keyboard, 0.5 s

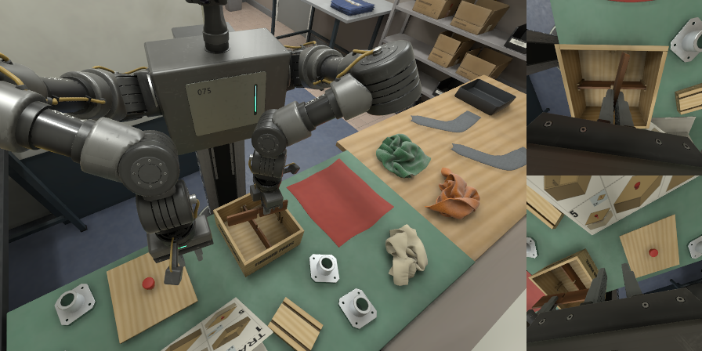R -141 556 222, 0 100 0, -93 0 -37, 28. L 31 648 411, 1 100 0, 33 0 -94, 5. Base. Camera 1639, 3 77 64, 100 -4 0

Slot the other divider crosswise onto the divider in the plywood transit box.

L> a3 f41 w5 q11 x5
